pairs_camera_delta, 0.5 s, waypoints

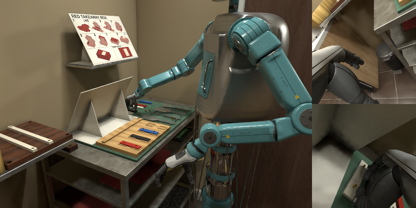R -170 42 1535, -7 93 37, -76 -29 58, 8, tips 18 31 107, 18 63 108, 7 44 74. L 70 280 813, 0 95 32, 100 0 1, 96, tips 15 12 123, 21 -106 124, 4 -106 125. Base. Camera 1432, 0 -95 -32

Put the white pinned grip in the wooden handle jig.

R: position x=-4 y=+19 z=+0 rotation rx=+0.2 ry=+0.0 rz=-0.3 grip=+1 index index_x=+0 index_y=+0 index_z=-1 middle middle_x=+0 middle_y=+0 middle_z=+0 | L: position x=+0 y=+0 z=+0 | base forward=+0 left=-1 turn_left=+0.0
